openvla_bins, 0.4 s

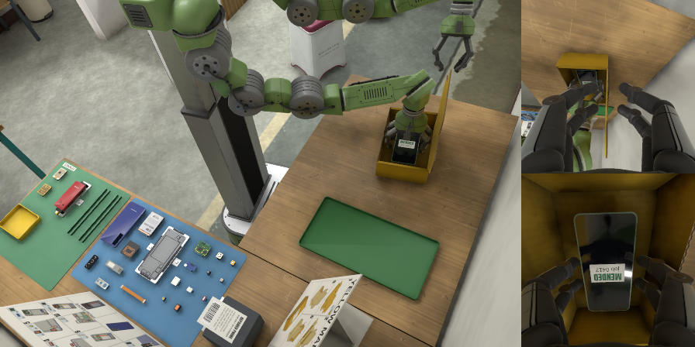R 476 -98 1319, 17 57 81, -93 -19 32, 81, tips 18 -49 147, 18 48 147, -18 48 147, -18 -48 146. L 581 -331 1243, -1 90 44, 93 17 -32, 29, tips 19 23 147, 18 -23 147, -18 -22 147, -18 23 147. Base. Camera 1128, -17 -57 -80

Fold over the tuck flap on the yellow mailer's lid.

117 109 94 137 131 127 165 128 128 128 128 128 128 128 128 128 128 128 128 128 128 128 128 128 128 60 128 128 128 128 128 128 128 128 128 128 128 128 128 128 128
